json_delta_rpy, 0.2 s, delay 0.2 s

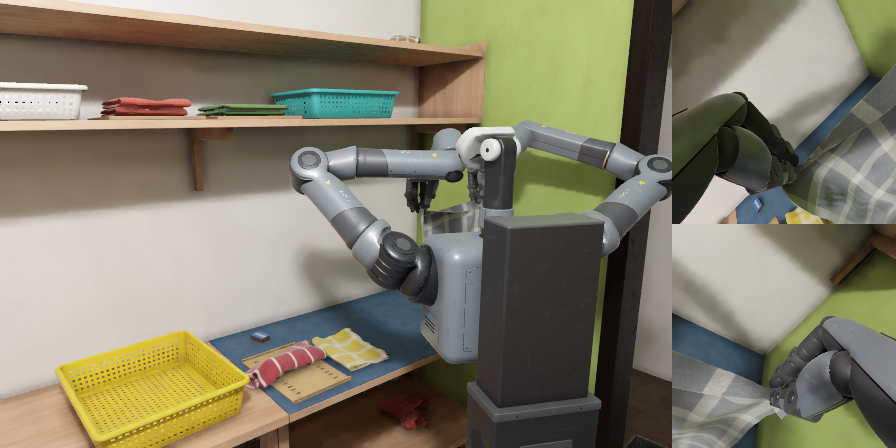R 498 -173 437, 17 2 -98, 97 19 17, 0, tips 16 37 124, 24 51 125, 6 50 125, -13 48 121. L 402 36 433, 16 5 -99, -96 -23 -17, 0, tips 15 -37 125, 24 -50 125, 6 -49 125, -13 -47 121. Base. Camera -868 504 663, 96 -17 -20, -18 -98 -2

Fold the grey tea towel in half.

{}
